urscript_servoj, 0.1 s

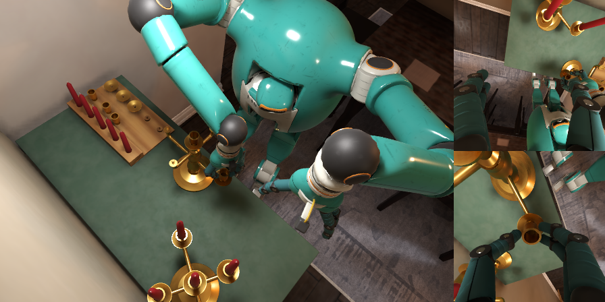R joints 130 36 -109 105 -66 58 117, 402 4 200, 0 0 -100, -82 58 0, 27, tips 0 -22 145, 12 23 147, -12 23 147. L joints 114 63 -61 84 -73 114 -37, 489 208 442, 0 0 -100, 0 -100 0, 126, tips 0 75 145, 12 -74 147, -12 -74 147. Torso joints 458. Base. Camera 746 138 1014, -44 -17 -88, -52 85 10
servoj([2.2708, 0.6263, -1.9073, 1.8303, -1.1451, 1.0139, 2.0481]) # right
rq_move(200) # right
set_thumb([0.000, -0.022, 0.145]) # right
set_index([0.012, 0.023, 0.147]) # right
set_middle([-0.012, 0.023, 0.147]) # right
servoj([1.9914, 1.0960, -1.0613, 1.4664, -1.2733, 1.9917, -0.6529]) # left
rq_move(0) # left
set_thumb([0.000, 0.075, 0.145]) # left
set_index([0.012, -0.074, 0.147]) # left
set_middle([-0.012, -0.074, 0.147]) # left
set_torso([0.458])
set_base([0.000, 0.000, 0.0000])

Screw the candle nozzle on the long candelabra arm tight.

servoj([2.2387, 0.6347, -1.8531, 1.8263, -1.1818, 1.0692, 1.6009]) # right
rq_move(198) # right
servoj([1.9994, 1.0986, -1.0582, 1.4677, -1.2715, 1.9965, -0.6504]) # left
set_torso([0.456])
set_base([0.000, 0.000, 0.0004])
